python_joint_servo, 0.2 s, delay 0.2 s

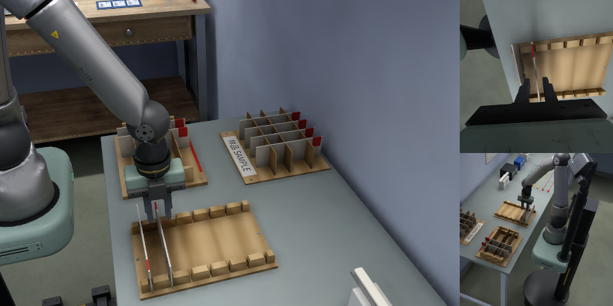R joints 62 11 36 138 -11 34 -106, 326 -154 108, 0 1 -100, 100 -3 0, 26. Torso joints 515. Base. Camera 274 -819 725, 24 78 -58, 96 -29 1
arm.servo_j([1.087, 0.199, 0.628, 2.406, -0.197, 0.586, -1.848])
arm.gripper.move(0.026)
torso.move(0.515)
base.move(0.000, 0.000, 0.000)

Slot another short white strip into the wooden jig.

arm.servo_j([1.082, 0.226, 0.612, 2.406, -0.234, 0.562, -1.850])
